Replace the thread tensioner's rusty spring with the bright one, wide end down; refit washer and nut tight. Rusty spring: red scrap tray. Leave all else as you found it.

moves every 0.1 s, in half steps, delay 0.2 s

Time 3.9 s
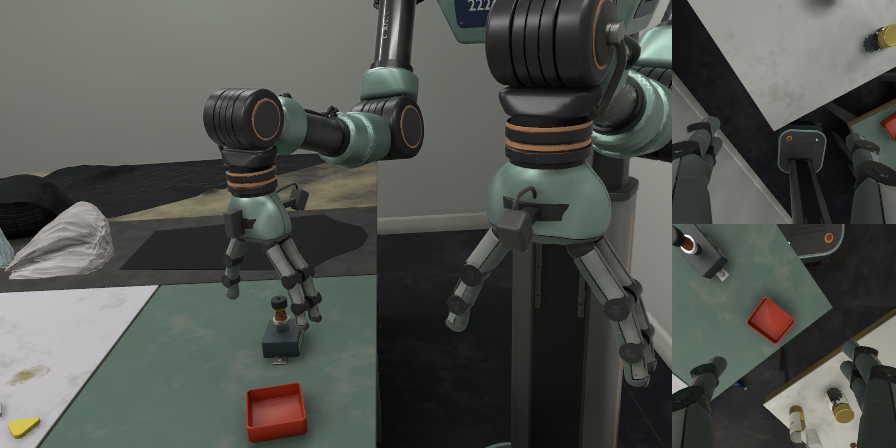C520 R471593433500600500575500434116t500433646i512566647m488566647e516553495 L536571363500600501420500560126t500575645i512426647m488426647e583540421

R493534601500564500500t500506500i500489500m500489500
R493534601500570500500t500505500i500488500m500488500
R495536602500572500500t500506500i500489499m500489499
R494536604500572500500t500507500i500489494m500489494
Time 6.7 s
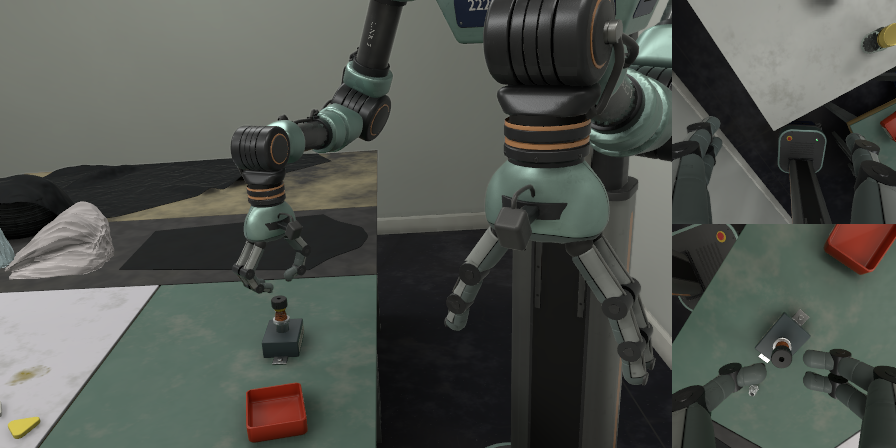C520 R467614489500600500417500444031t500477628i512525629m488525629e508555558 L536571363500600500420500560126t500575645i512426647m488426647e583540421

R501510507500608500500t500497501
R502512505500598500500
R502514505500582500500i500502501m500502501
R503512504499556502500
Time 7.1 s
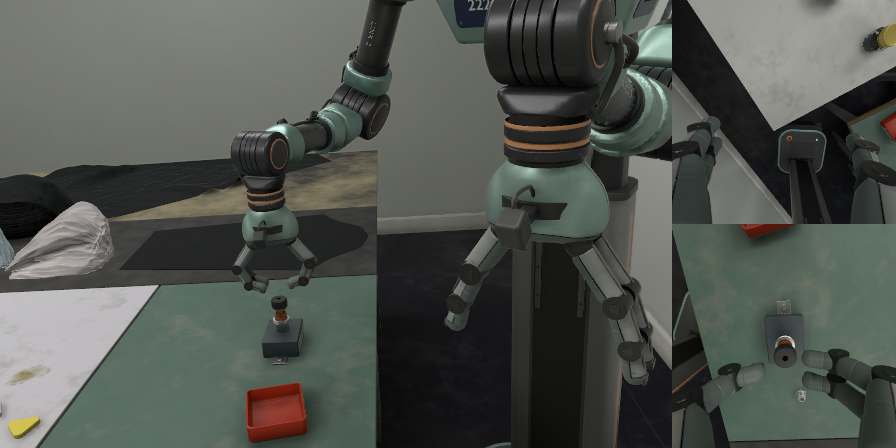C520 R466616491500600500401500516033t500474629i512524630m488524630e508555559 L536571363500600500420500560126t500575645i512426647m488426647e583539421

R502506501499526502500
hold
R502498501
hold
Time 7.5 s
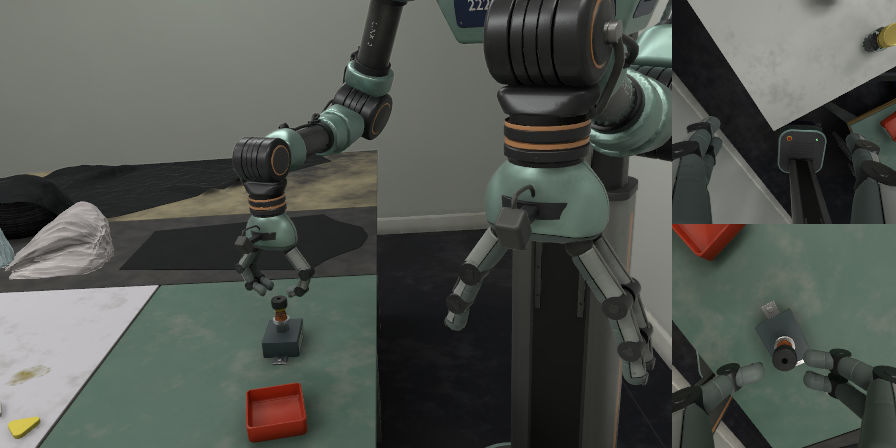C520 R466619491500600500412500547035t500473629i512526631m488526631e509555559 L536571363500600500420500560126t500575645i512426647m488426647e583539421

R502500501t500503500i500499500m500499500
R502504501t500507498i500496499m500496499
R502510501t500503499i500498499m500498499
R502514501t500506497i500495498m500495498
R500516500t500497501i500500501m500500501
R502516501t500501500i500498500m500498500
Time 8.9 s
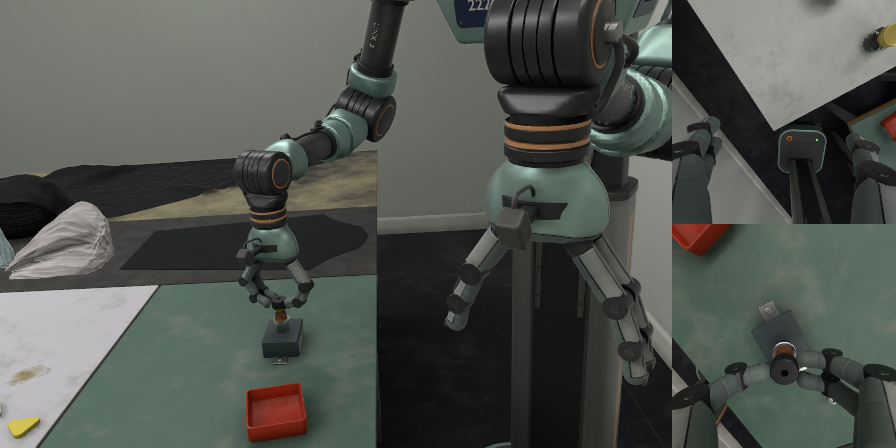C520 R466624491500600500411500546022t500480630i512519631m488519631e511556557 L536571363500600500420500560126t500575645i512426647m488426647e583539421

R502498501500474500500t500506497i500496498m500496498
R502498501500430500500t500513493i500492495m500492495
R503498499500396500500t500516491i500489493m500490493
R503498499500382500500t500512494i500491495m500492495
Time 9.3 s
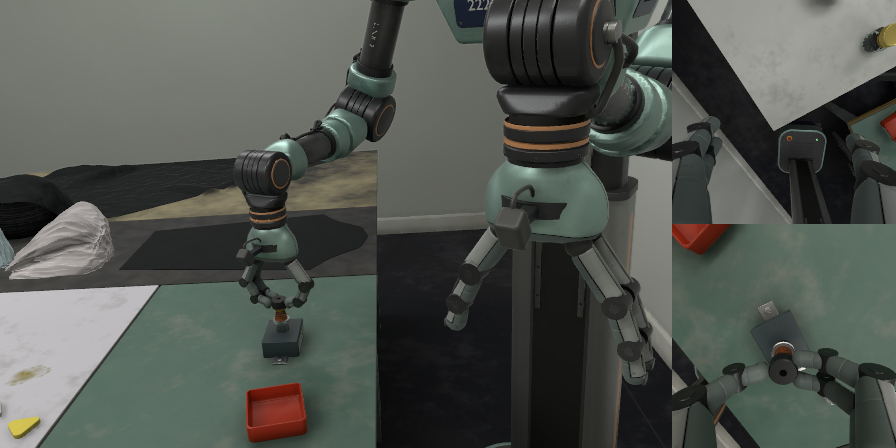C520 R466624491500600500409500541020t500479630i512516631m488515631e511556557 L536571363500600500420500560126t500575645i512426647m488426647e583539421

R503498499500380500500t500513493i500490494m500491494
R503498499500382500500t500514492i500488493m500489493
R502498501500382500500t500516491i500486493m500487493
R502496501500382500500
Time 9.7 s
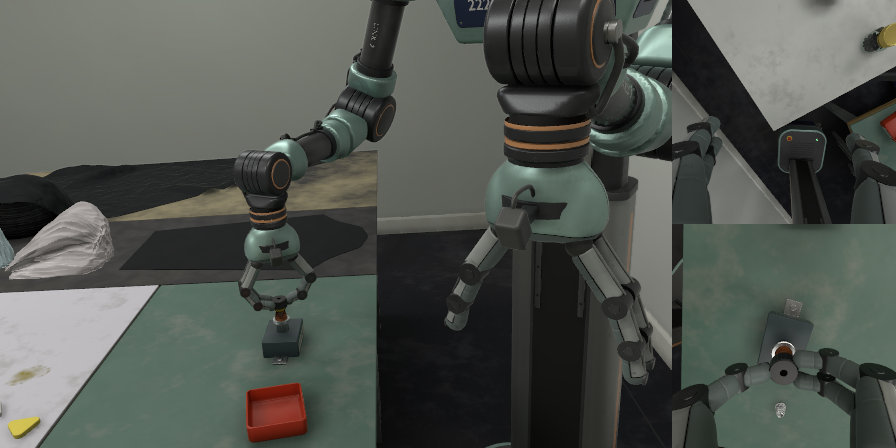C520 R466624491500600500406500466018t500481629i512516630m488516631e511556557 L536571363500600500420500560126t500575645i512426647m488426647e583539421

R502496501500382500500m500487492
R502498501502378501500i500486492
R504498502502404501500t500508496i500493497m500493497
R504498502502450501500t500499500i500499500m500499500
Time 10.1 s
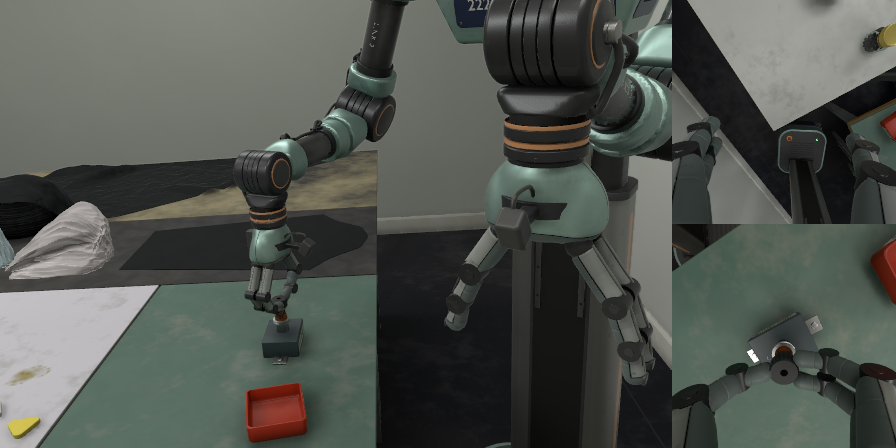C520 R466624491500600499452499413018t500481629i512516631m488516631e511556558 L536571363500600500420500560126t500575645i512426647m488426647e583539421

R504498502501484498500t500498500i500501500m500501500
Rt500497500i500503500m500503500
R503498499t500497500i500505500m500504500
Rt500493500i500509500m500510500
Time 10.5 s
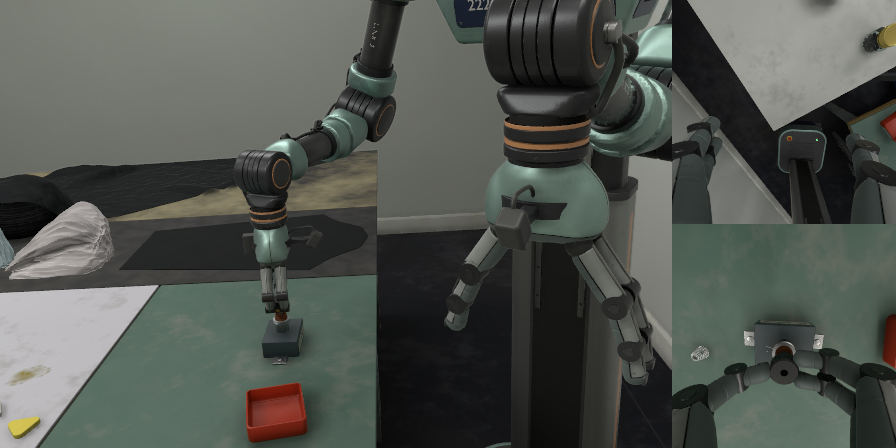C520 R466624491500600500504500400020t500479629i512517631m488516631e511556557 L536571363500600500420500560126t500575645i512426647m488426647e583539421

R503494495t500487503i500516503m500518503
R502492492t500485510i500522514m500523514
R502490488t500476515i500522514m500522514
R502488488t500476513i500522511m500521511
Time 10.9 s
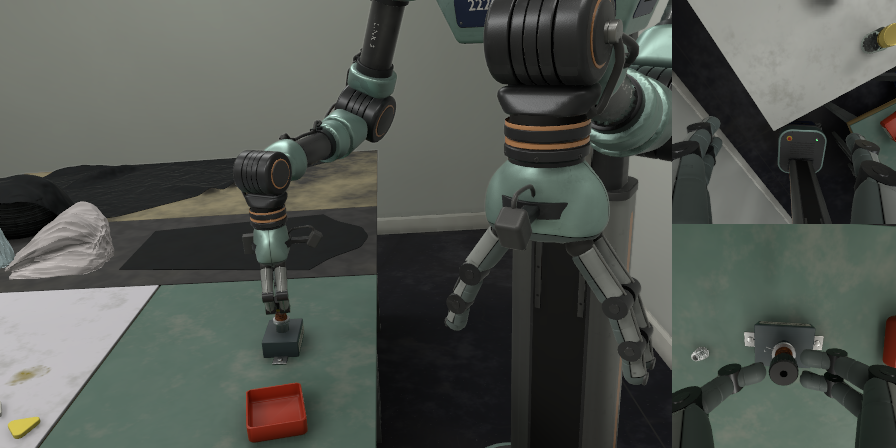C520 R466624491500600500504500400035t500473630i512525631m488525632e511556557 L536571363500600500420500560126t500575645i512426647m488426647e583540421

R502488488t500481507i500515504m500515504
R502490488i500511502m500511502
R502490488m500506500
R500492487t500498499
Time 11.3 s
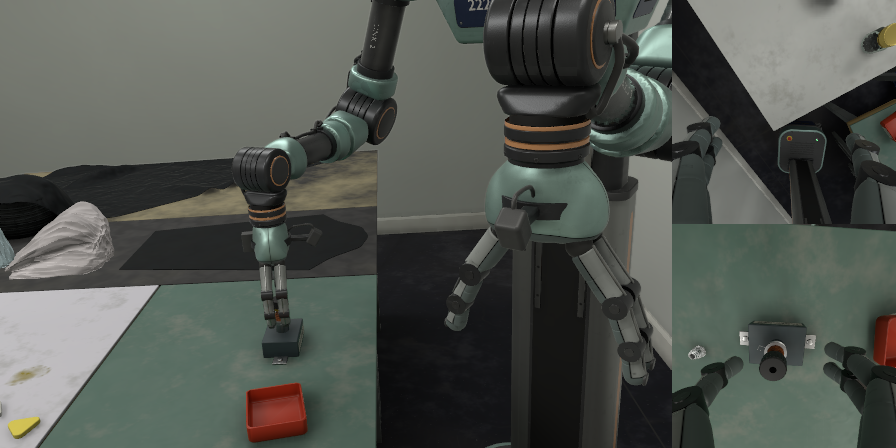C520 R467622488500600500504500400089t500446646i512552646m488552646e511557554 L536571363500600500420500560126t500575645i512426647m488426647e583539421

R501494485i500501500
R502496483m500501500
R503496481
R503498481
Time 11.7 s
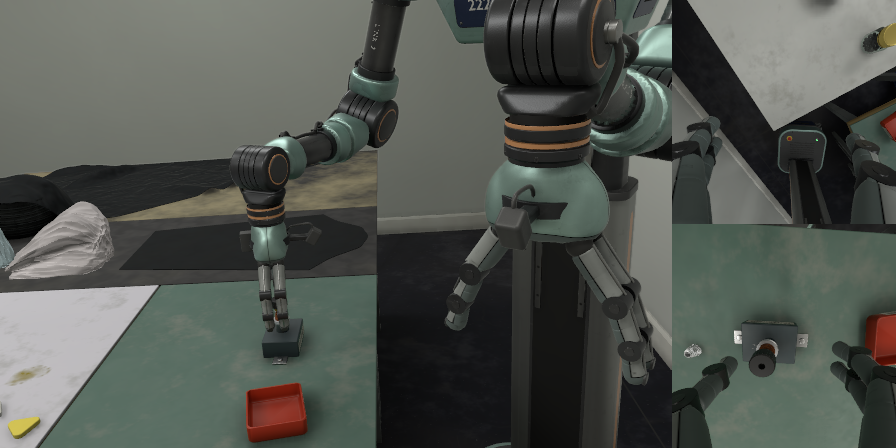C520 R466621486500600500504500400099t500442645i512558647m488557647e511558551 L536571363500600500420500560126t500575645i512426647m488426647e583539421

R503500486
R501498494
hold
hold
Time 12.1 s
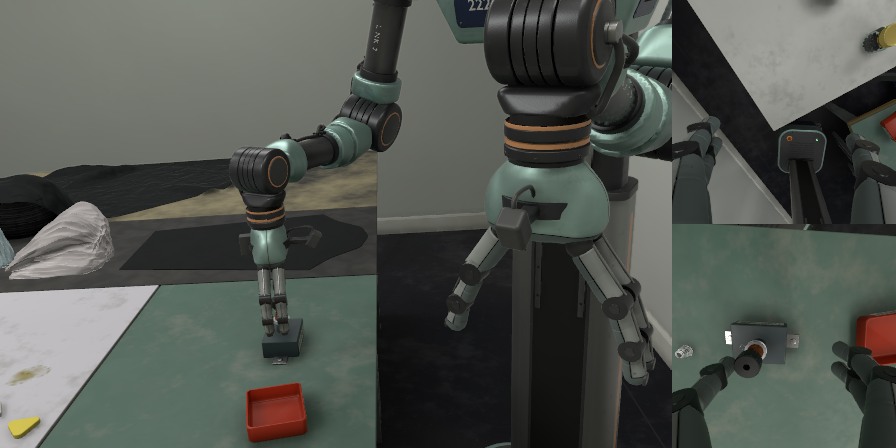C520 R467621482500600500504500400100t500440645i512558647m488558647e512559547 L536571363500600500420500560126t500575645i512426647m488426647e583540421

hold
R503498499t500502501
R501498498
R490498493
R478498486t500503501
R476498478
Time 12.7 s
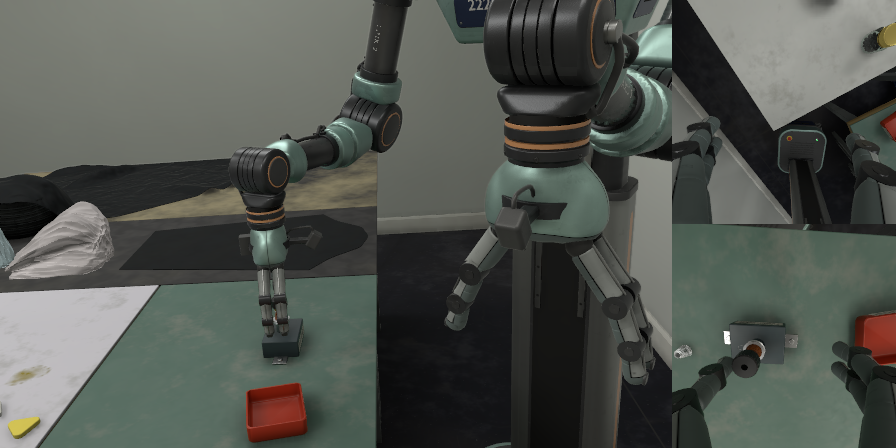C520 R467620481500600500504500400102t500439645i512558647m488558647e512559547 L536571363500600500420500560126t500575645i512426647m488426647e583540421

R486498472t500505501
R500498470
R513498471t500506501
R528498479500502500500
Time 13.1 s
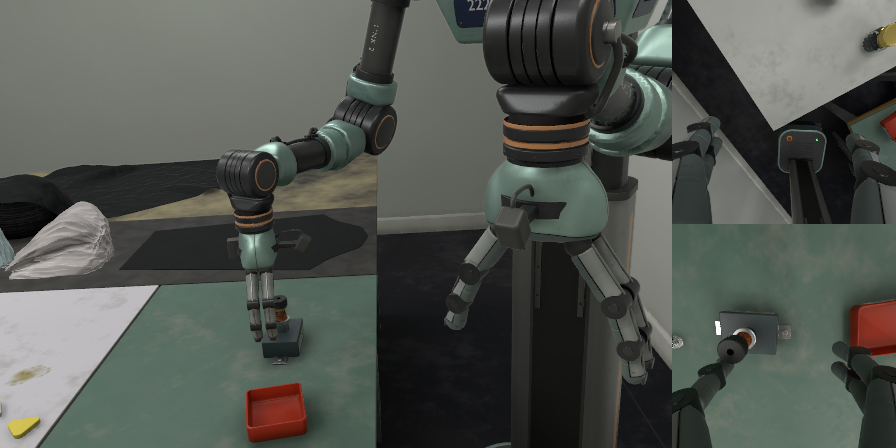C520 R462620478500600500504500400103t500438646i512558647m488558647e509559542 L536571363500600500420500560126t500575645i512426647m488426647e583539421

R538498489t500504500
R544500503
R538500514t500497499
R528500524t500495499
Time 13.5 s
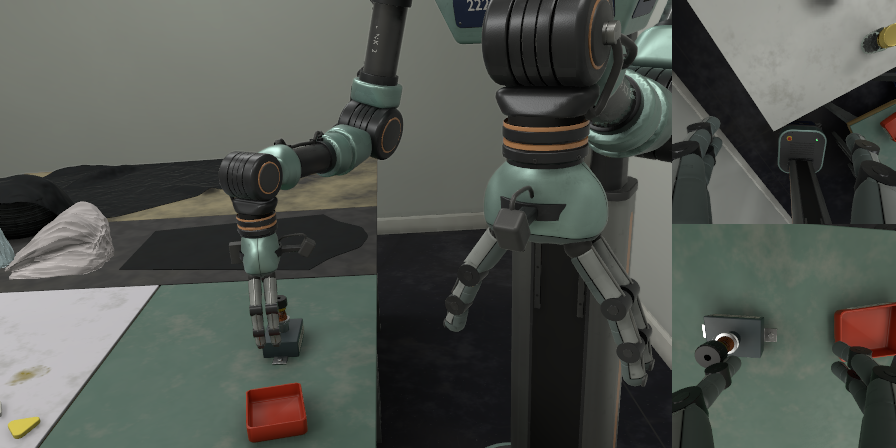C520 R465620472500600500505500400095t500446647i512558647m488558647e513561537 L536571363500600500420500560126t500575645i512426647m488426647e583540421

R518500530t500493499
R502502533t500492499
R488500530t500491499
R477500526t500492499
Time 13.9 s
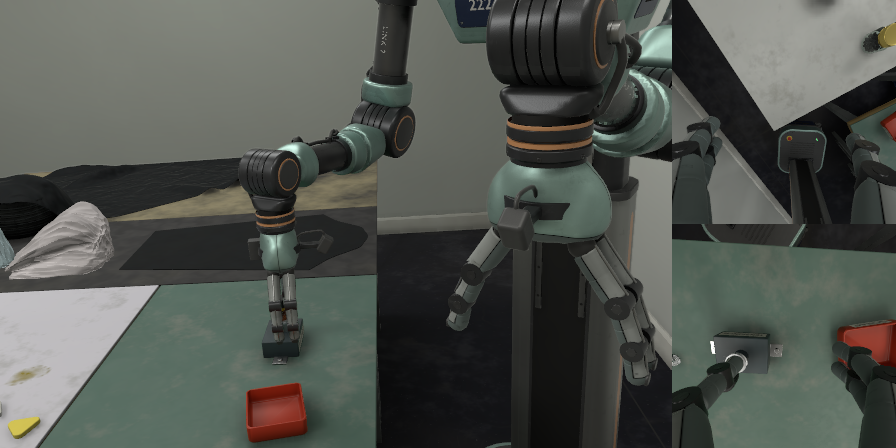C520 R471620475500600500504500400093t500448646i512558647m488558647e518561541 L536571363500600500420500560126t500575645i512426647m488426647e583540421

R468498517t500495499
R464498503
R466498491t500501500
R476498482
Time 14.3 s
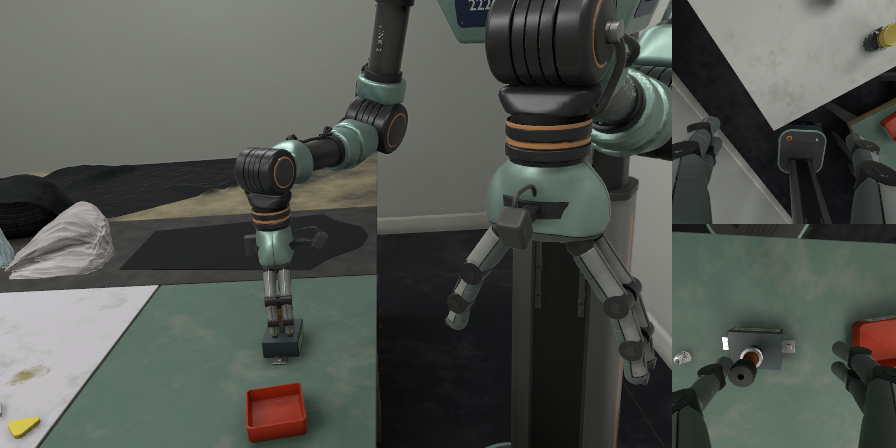C520 R468620481500600500503500400104t500437645i512558647m488558647e514560546 L536571363500600500420500560126t500575645i512426647m488426647e583539421

R487498474t500504501
R501498473t500504501
R514498474t500505501
R528498479t500506501
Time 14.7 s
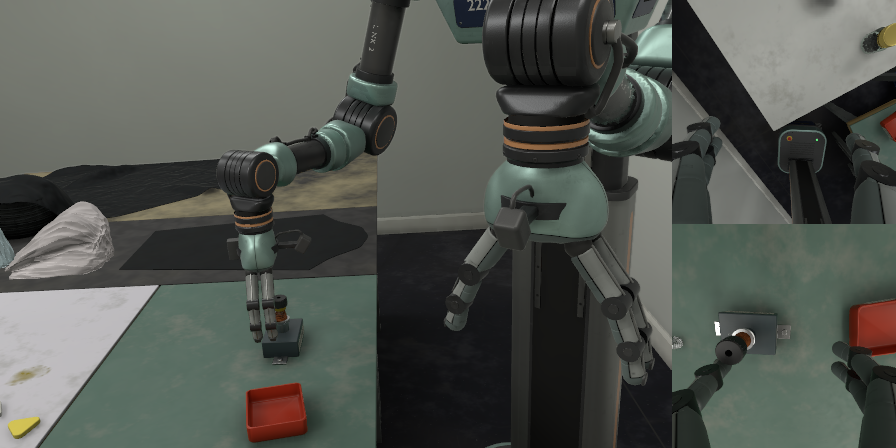C520 R462621478500600500504500400105t500436644i512558647m488558647e510559542 L536571363500600500420500560126t500575645i512426647m488426647e583539421

R539498487t500507501
R547500501
R546502516
R533502527t500496500
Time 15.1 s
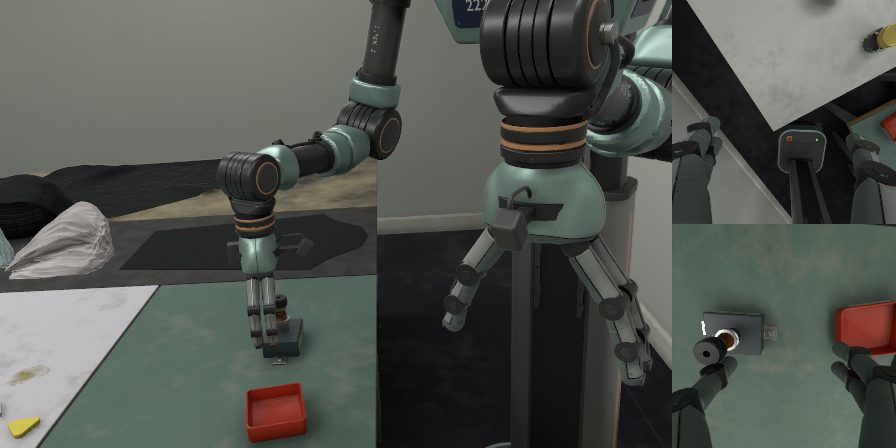C520 R464620472500600500506500400097t500444646i512558647m488558647e513560537 L536571363500600500420500560126t500575645i512426647m488426647e583540421

R519502533t500494500
R502500535t500493499
R489500533t500492499
R475500530t500492499
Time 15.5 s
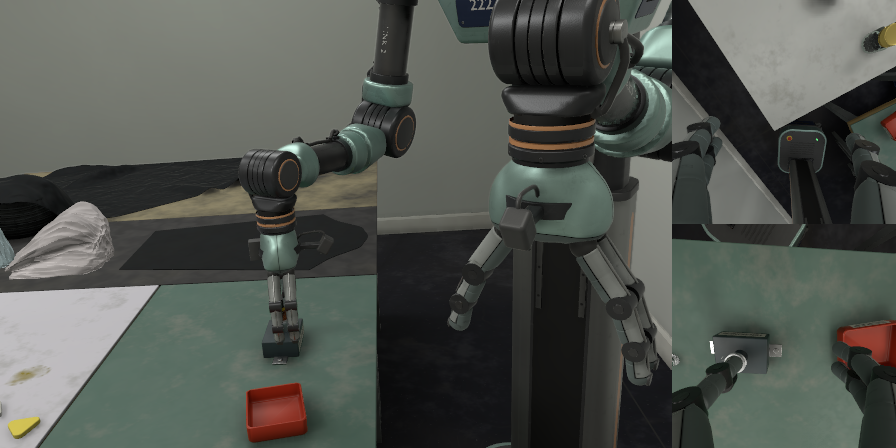C520 R471620475500600500504500400094t500447646i512558647m488558647e518561540 L537571363500600500420500560126t500575645i512426647m488426647e583540421

R468498521t500495499
R475498512
hold
Rt500502500
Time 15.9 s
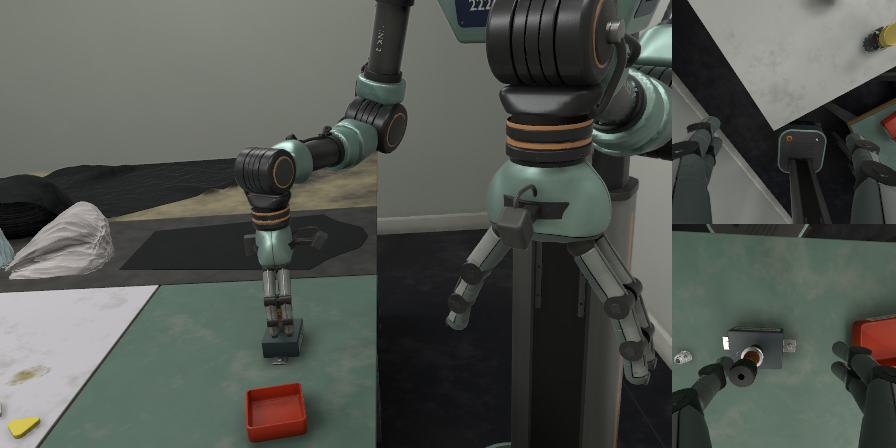C520 R468620481500600500503500400103t500438645i512558647m488558647e514560546 L536571363500600500420500560126t500575645i512426647m488426647e583539421

Rt500503501
hold
Rt500503501
R495498497
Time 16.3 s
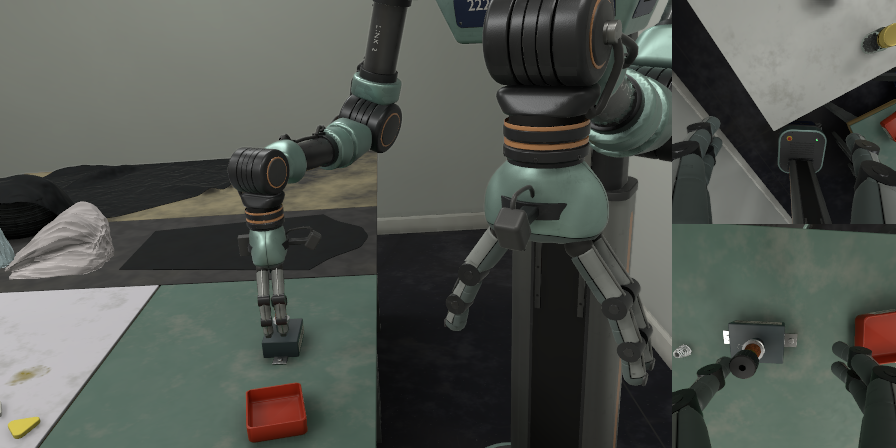C520 R466621481500600500504500400103t500438645i512558647m488558647e512559546 L536571363500600500420500560126t500575645i512426647m488426647e583540421

R485498490t500503500
R478498481
R482498474t500504500
R491498470t500505501
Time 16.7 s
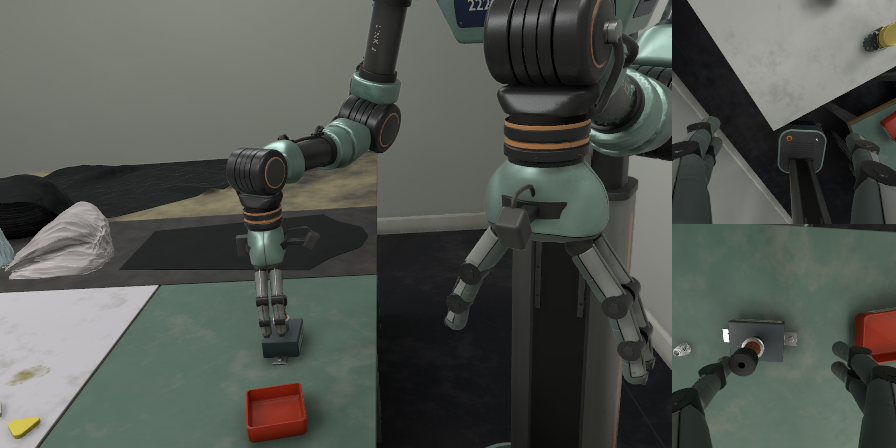C520 R465621481500600500504500400102t500439645i512558647m488558647e511559545 L536571363500600500420500560126t500575645i512426647m488426647e583540421

R507498470t500506501
R521498475
R533498481t500505501
R541500495t500502500
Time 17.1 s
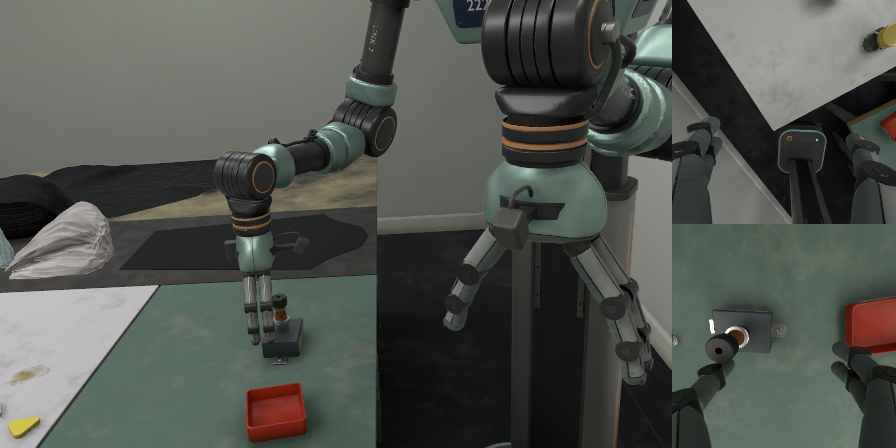C520 R462621476500600500504500400101t500440645i512558647m488558647e510560540 L536571363500600500420500560126t500575645i512426647m488426647e583539421

R542502507
R533500518t500496499
R524500527t500494499
R512500532t500492499
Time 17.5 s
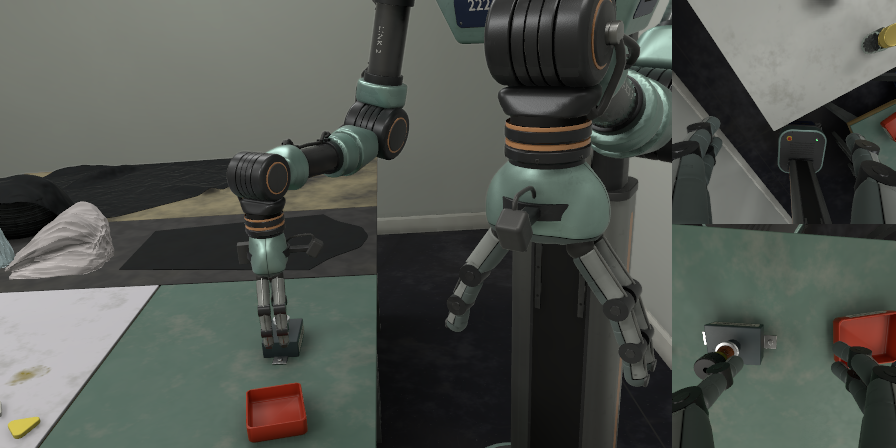C520 R468620473500600500505500400093t500448646i512558647m488558647e515561537 L536571363500600500420500560126t500575645i512426647m488426647e583540421

R499500536t500491499
R483500532t500490499
R471500523t500493499
R467500510
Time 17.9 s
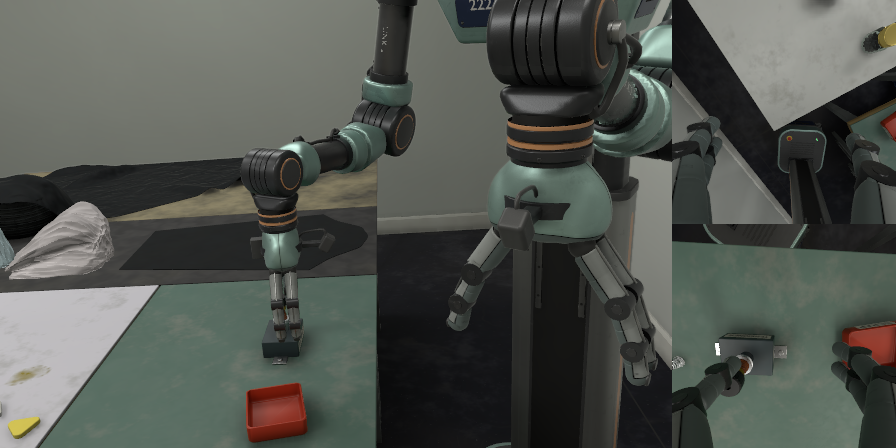C520 R472620478500600500503500400097t500444646i512558647m488558647e517561543 L537571363500600500420500560126t500575645i512426647m488426647e583540421

R467500498
R474498488t500502500
R481496481t500503501
R493496476t500504501
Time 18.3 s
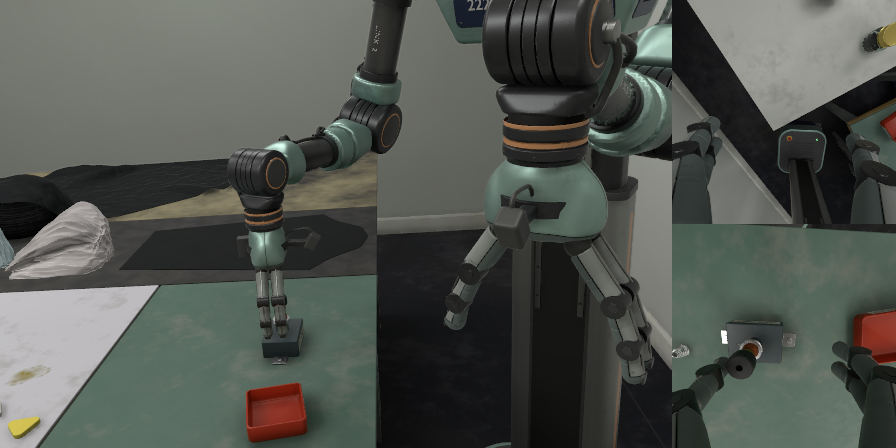C520 R466621481500600500504500400105t500436645i512558647m488558647e512559545 L536571363500600500420500560126t500575645i512426647m488426647e583539421

R504498472t500504501
R506500476t500505501
R500498479
R491498500t500503500
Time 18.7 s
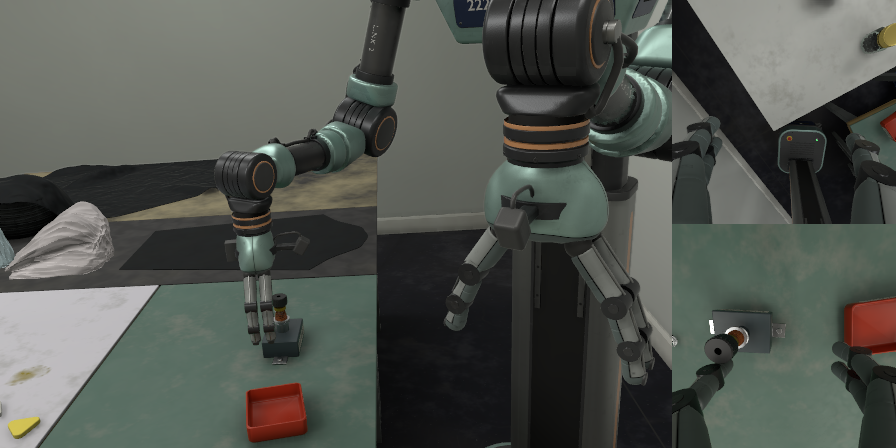C520 R462621476500600500504500400103t500438645i512558647m488558647e510560540 L536571363500600500420500560126t500575645i512426647m488426647e583540421

R483498527t500501500
R485500549t500507500i500492500m500491500
R494498553t500510500i500489500m500488500
R509498550t500510500i500488500m500488500
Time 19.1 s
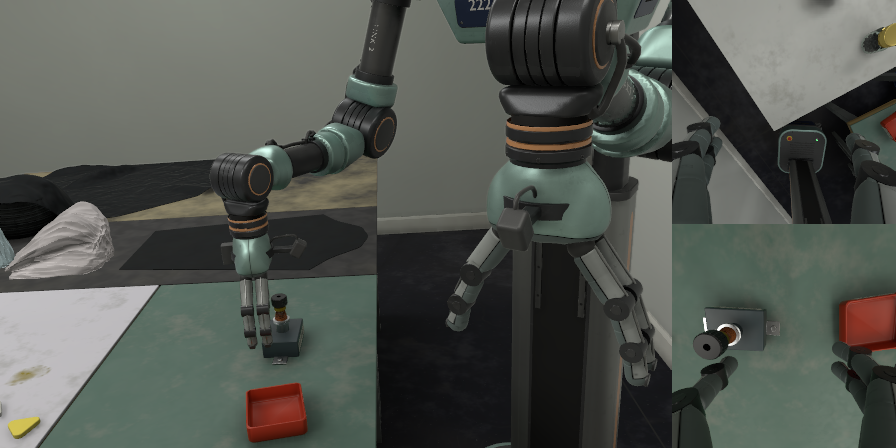C520 R461621474500600500504500400099t500442646i512558647m488558647e508559539 L536571363500600500420500560126t500575645i512426647m488426647e583540421

R521498545t500507500i500488496m500488495
R527500538t500505500i500488491m500488490
R528500533t500504498i500487485m500487485
R524502527t500506494i500489487m500489488
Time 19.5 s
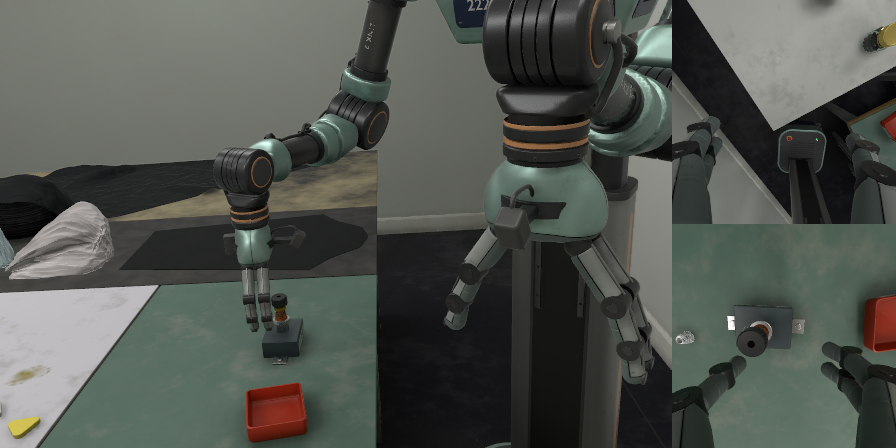C520 R461621485500600500504500400076t500452646i512545646m488545646e507557550 L536571363500600500420500560126t500575645i512426647m488426647e583540421

R519502519t500508491i500490492m500489493
R514504512t500510487i500490497m500490497
R507504508t500511488i500494499m500494499
R503504504t500509493i500495500m500496500
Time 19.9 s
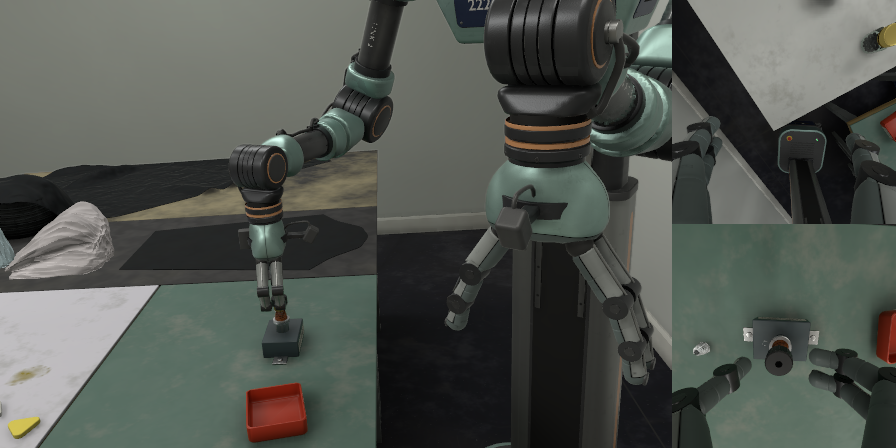C520 R465621490500600500504500400056t500458642i512531632m488531632e509556557 L536571363500600500420500560126t500575645i512426647m488426647e583539421

R502502501t500507497m500498500
Rt500506499i500498500
R502500501t500505500
Rt500499500i500493500m500493500
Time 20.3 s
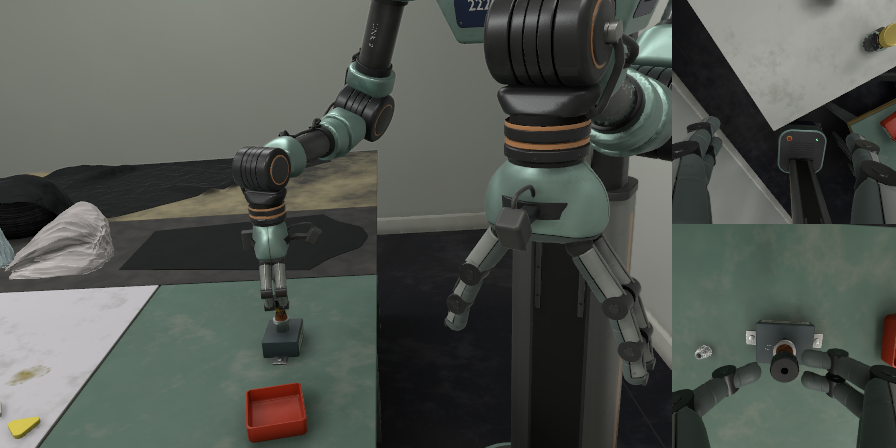C520 R466622491500600500504500400035t500471630i512523631m488523631e510556558 L536571363500600500420500560126t500575645i512426647m488426647e583539421

Rt500501499i500491499m500491499
Rt500504500i500495500m500495500
Ri500495500m500495500
Rt500505501i500501500m500501501
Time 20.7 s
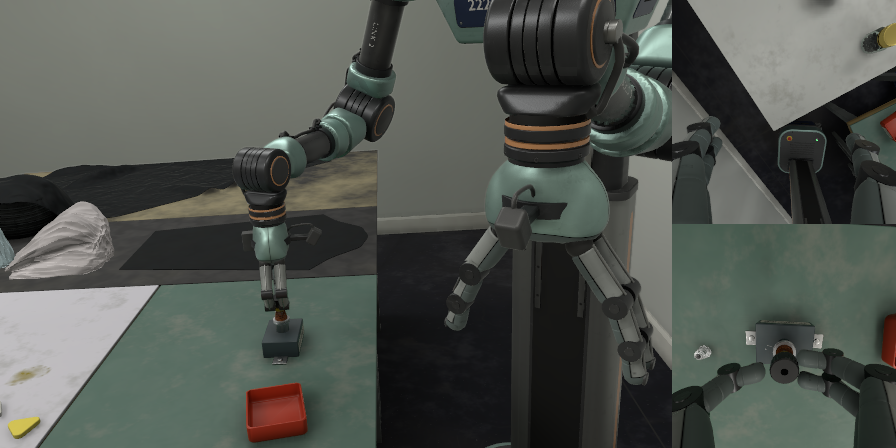C520 R466623491500600500504500400027t500474629i512518631m488518630e510556557 L536571363500600500420500560126t500575645i512426647m488426647e583539421

Rt500504500m500501500
Rt500501499i500498499m500499499
Rt500503498i500494498m500495498
Rt500506496i500491496m500492496
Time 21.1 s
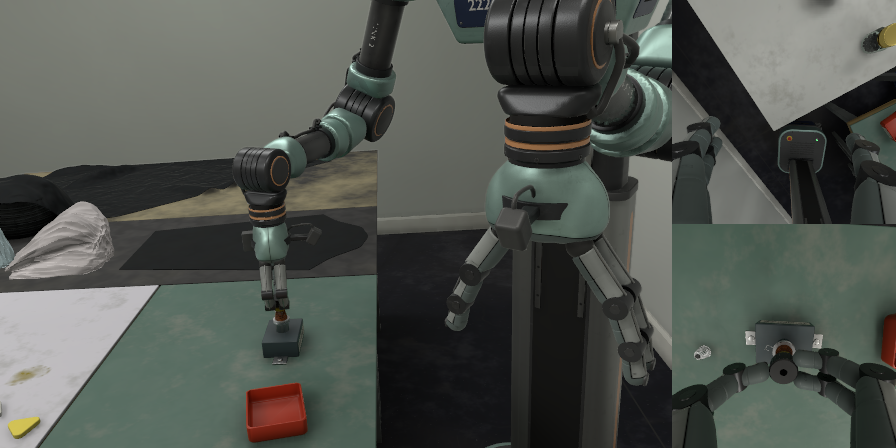C520 R466623491500600500504500400021t500479630i512517631m488517631e510556557 L536571363500600500420500560126t500575645i512426647m488426647e583539421

Rt500508496i500491496m500491496
Rt500508496i500491496
Rt500508497
Ri500491496
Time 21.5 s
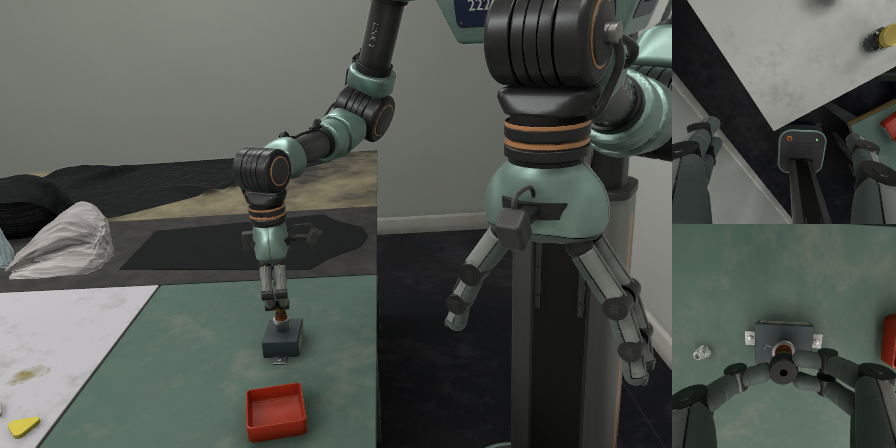C520 R466623491500600500504500400018t500480628i512516631m488515630e510556557 L536571363500600500420500560126t500575645i512426647m488426647e583540421

Rm500491496
hold
hold
R503498504500452500500
R503498504500406500500
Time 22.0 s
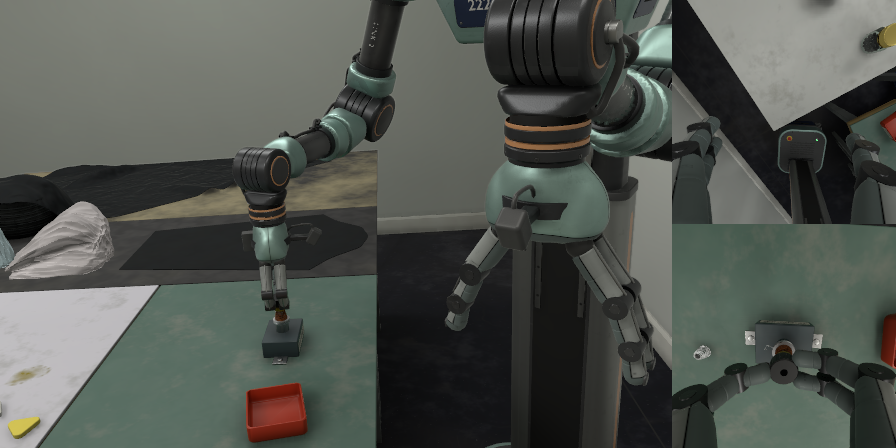C520 R466623491500600500504500400018t500480629i512516631m488515631e510556557 L536571363500600500420500560126t500575645i512426647m488426647e583540421

R501498503500382500500
R501498503500382500500
R501496503500378500500
R501496503499378502500
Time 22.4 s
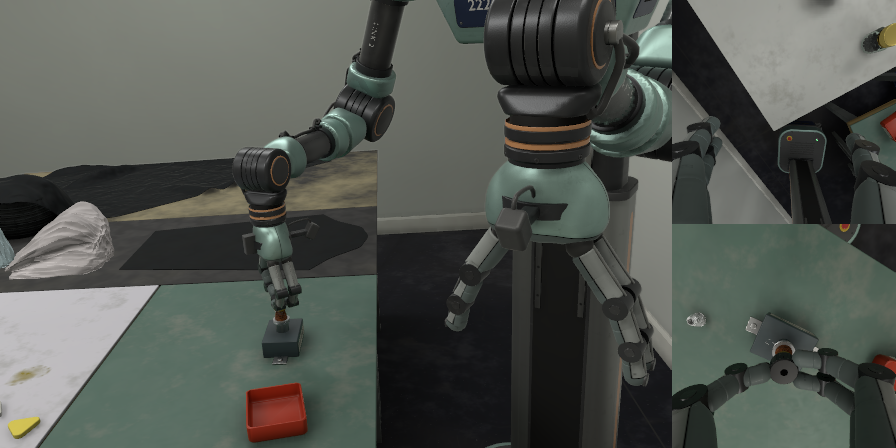C520 R466623491500600500552500414018t500480629i512516631m488515631e510556557 L536571363500600500420500560126t500575645i512426647m488426647e583540421

R501494503499378502500
R501494503500388500500
R501494503500426500500
hold
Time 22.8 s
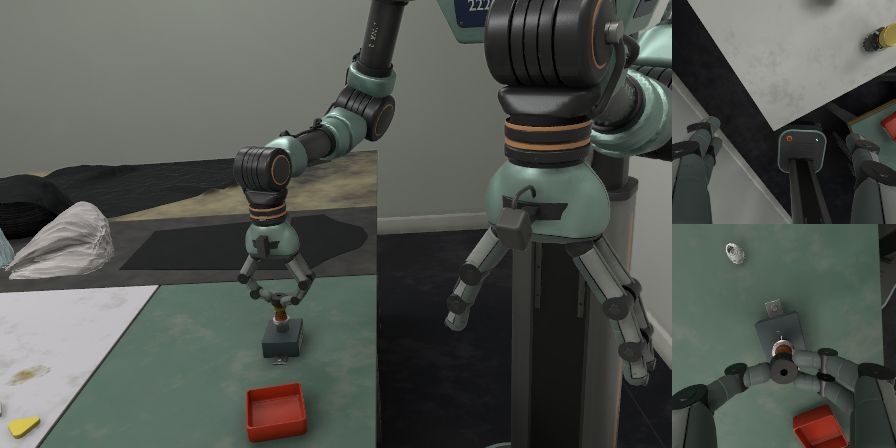C520 R466622491500600500598500482018t500480629i512516631m488515631e510556558 L536571363500600500420500560126t500575645i512426647m488426647e583540421

hold
hold
R502488496
R503480486
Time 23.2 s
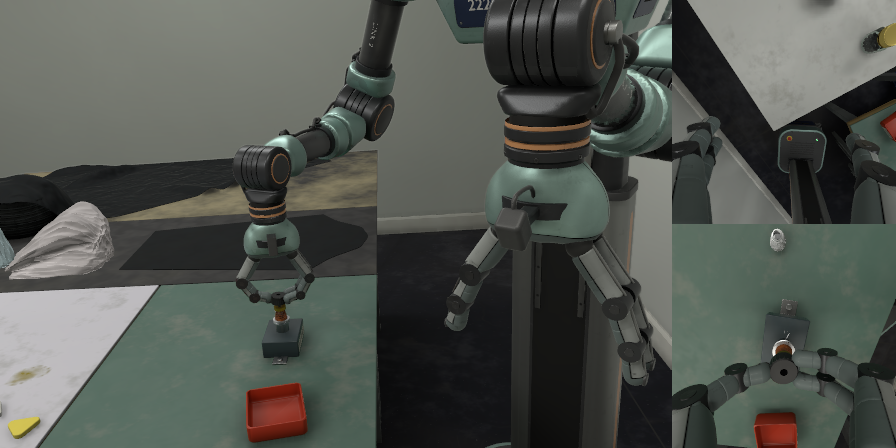C520 R466622491500600500599500514018t500480629i512516631m488515631e510555558 L536571363500600500420500560126t500575645i512426647m488426647e583540421

R507490458
R511512429
R516538411
R517556405
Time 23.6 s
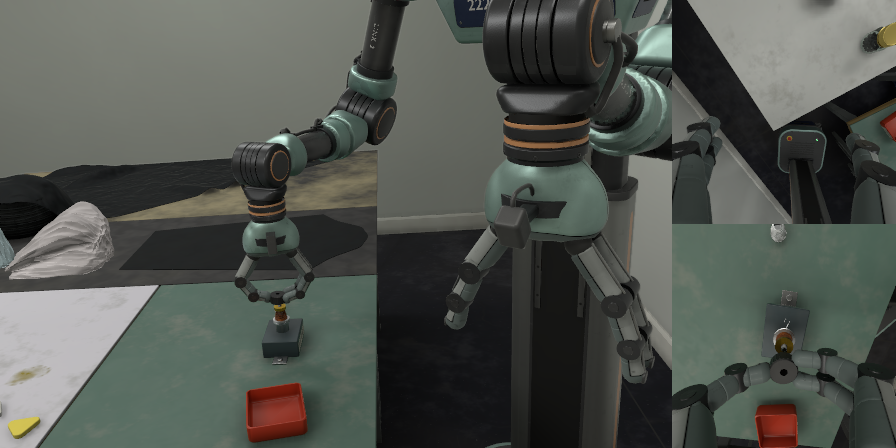C520 R467620486500600500599500514018t500480629i512515631m488515631e511557554 L536571363500600500420500560126t500575645i512426647m488426647e583539421

R515574422
R512582445
R507568474
R502544492
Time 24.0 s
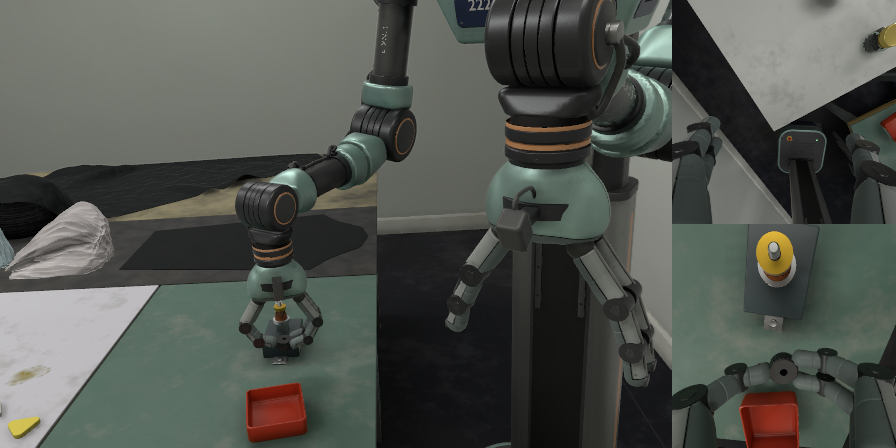C520 R469631470500600500599500514018t500480629i512515631m488515631e517562533 L536571363500600500420500560126t500575645i512426647m488426647e583539421

R501520503
R501506503
Rt500507497i500490494m500491495
hold
